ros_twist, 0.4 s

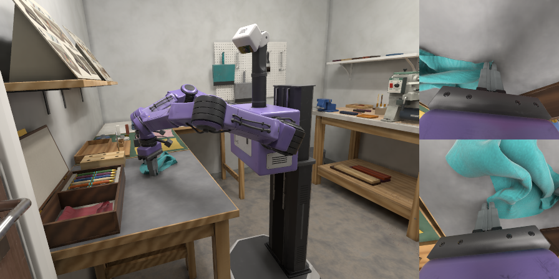R 547 -159 14, -1 7 -100, -14 99 7, 3. L 517 -8 14, -4 -5 -100, 64 76 -6, 3. Base. Camera 487 905 376, -22 -94 -26, -97 24 -5

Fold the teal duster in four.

right_twist: {linear: {x: 0.000, y: 0.005, z: 0.002}, angular: {x: 0.02, y: 0.00, z: 0.01}}
right_gripper: {position: 0.006}
left_twist: {linear: {x: -0.002, y: -0.003, z: 0.002}, angular: {x: -0.03, y: 0.02, z: 0.00}}
left_gripper: {position: 0.006}
cmd_vel: {linear: {x: 0.000, y: 0.000}, angular: {z: 0.000}}
